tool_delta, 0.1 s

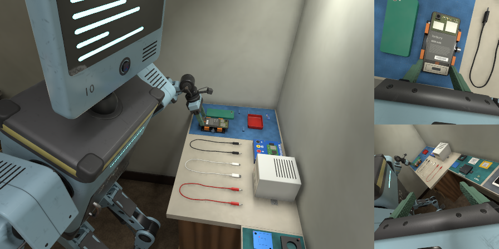R -77 428 127, 43 51 74, 71 31 -63, 110. L 75 722 979, 37 93 -6, -17 0 -99, 66. Base. Camera 1567, 0 61 79, 100 0 0

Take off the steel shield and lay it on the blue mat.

L499500503 B500500500
